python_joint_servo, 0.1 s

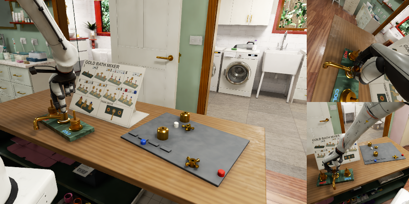R joints -1 21 116 55 29 -100, 623 109 101, 1 0 -100, 77 64 0, 24, tips 20 41 176, 34 85 177, 8 88 178, -14 61 79, -31 60 72. Torso joints 547. Base. Camera -191 -369 464, 93 6 -36, 8 -100 2
arm.servo_j([-0.018, 0.360, 2.027, 0.957, 0.504, -1.740])
arm.gripper.move(0.024)
arm.move_thumb(0.020, 0.041, 0.176)
arm.move_index(0.034, 0.085, 0.177)
arm.move_middle(0.008, 0.088, 0.178)
arm.move_ring(-0.014, 0.061, 0.079)
arm.move_little(-0.031, 0.060, 0.072)
torso.move(0.547)
base.move(0.000, 0.000, 0.000)

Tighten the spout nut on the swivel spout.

arm.servo_j([-0.021, 0.356, 2.030, 0.955, 0.498, -1.723])
arm.gripper.move(0.023)
arm.move_thumb(0.020, 0.040, 0.176)
arm.move_index(0.034, 0.086, 0.177)
arm.move_ring(-0.015, 0.061, 0.079)
